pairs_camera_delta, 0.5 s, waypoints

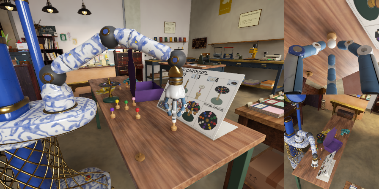R 150 94 610, 4 95 32, 72 20 -67, 30, tips 0 -23 146, 20 11 146, -20 12 146. Base. Camera 1191, -4 -95 -32

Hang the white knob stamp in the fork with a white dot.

position x=+1 y=+19 z=+6 grip=-7 thumb thumb_x=+0 thumb_y=+4 thumb_z=-1 index index_x=-5 index_y=-3 index_z=-2 middle middle_x=+4 middle_y=-2 middle_z=-1 | base forward=+0 left=+0 turn_left=+0.0
